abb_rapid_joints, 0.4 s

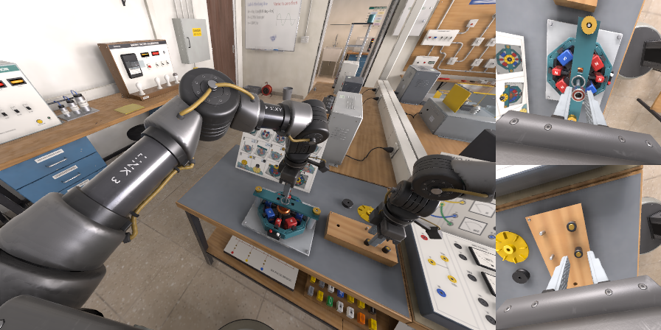R joints 106 46 -124 111 -65 2 78, 477 -346 87, 0 0 -100, -96 27 0, 34. L joints 109 -13 -115 68 -70 27 -118, 552 -50 179, 1 1 -100, -94 34 0, 25. Torso joints 726. Base. Camera 133 16 631, 75 15 -65, 19 -98 0
T_ROB_R: MoveAbsJ [105.7,46.0,-124.3,111.1,-64.7,1.9,78.1], vmax, fine, tool0;
T_ROB_R: g_MoveTo 33.6;
T_ROB_L: MoveAbsJ [108.7,-13.1,-115.4,67.5,-69.6,27.4,-118.2], vmax, fine, tool0;
T_ROB_L: g_MoveTo 24.7;
Set_torso [726.0];
Set_base [0.0,0.0,0.0];

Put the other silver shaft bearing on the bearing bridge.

T_ROB_L: MoveAbsJ [106.1,-13.3,-116.5,67.4,-68.1,25.3,-117.8], vmax, fine, tool0;
T_ROB_L: g_MoveTo 0.4;
